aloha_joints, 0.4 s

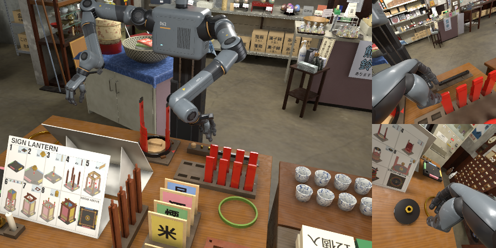R joints 36 98 -74 126 24 -46 97, 495 -371 208, 0 0 -100, 94 -34 0, 17, tips 17 30 123, 25 64 125, 6 63 125, -13 40 67. L joints 77 49 -98 70 111 -107 -135, 517 337 205, -10 35 -93, 99 9 -8, 22, tips 16 -27 124, 25 -66 125, 6 -66 125, -13 -40 66. Torso joints 801. Base. Camera 1619 616 938, -81 -29 -51, -36 93 4
[1.347, 0.847, -1.708, 1.219, 1.939, -1.860, -2.359, 0.23, 0.016, -0.027, 0.124, 0.025, -0.066, 0.125, 0.006, -0.066, 0.125, -0.013, -0.040, 0.066, 0.623, 1.712, -1.293, 2.206, 0.414, -0.805, 1.691, 0.17, 0.017, 0.030, 0.123, 0.025, 0.064, 0.125, 0.006, 0.063, 0.125, -0.013, 0.040, 0.067, 0.801, 0.000, 0.000, 0.000]

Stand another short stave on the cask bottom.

[1.305, 0.841, -1.732, 1.189, 1.910, -1.823, -2.388, 0.23, 0.016, -0.027, 0.124, 0.025, -0.066, 0.125, 0.006, -0.066, 0.125, -0.013, -0.040, 0.067, 0.624, 1.713, -1.292, 2.207, 0.415, -0.805, 1.691, 0.17, 0.017, 0.030, 0.123, 0.025, 0.064, 0.125, 0.006, 0.063, 0.125, -0.013, 0.040, 0.067, 0.801, 0.000, 0.000, -0.001]
